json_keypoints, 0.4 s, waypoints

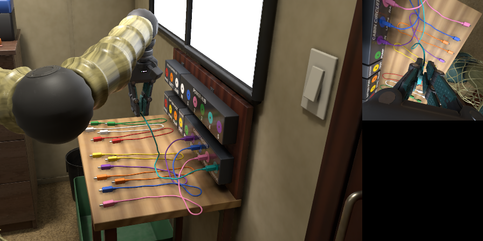R 567 -407 948, 1 5 -100, -96 30 0, 12. Camera -18 -1250 1366, 60 69 -41, 76 -65 4
{"arm": {"points": [564.8, -412.8, 1067.8, 581.8, -411.8, 947.9, 551.3, -402.4, 947.9]}}

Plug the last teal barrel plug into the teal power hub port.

{"arm": {"points": [576.8, -486.1, 1105.5, 586.6, -492.2, 985.6, 579.0, -473.7, 985.8]}}
